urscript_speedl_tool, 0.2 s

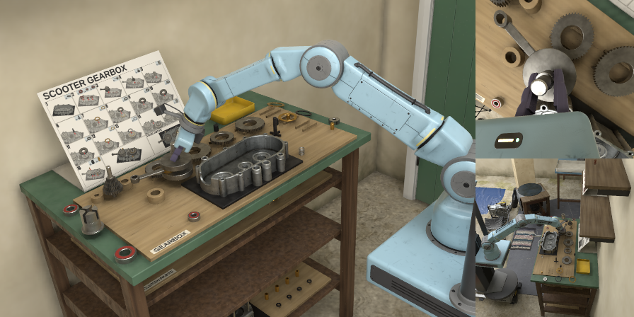R -227 747 1359, -53 85 3, 5 0 100, 24. Camera 847, -4 50 87, 100 8 0

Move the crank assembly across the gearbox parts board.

speedl(in_tool([-0.005, -0.003, 0.013, 0.00, 0.00, 0.00]), a=5)
rq_move(206)
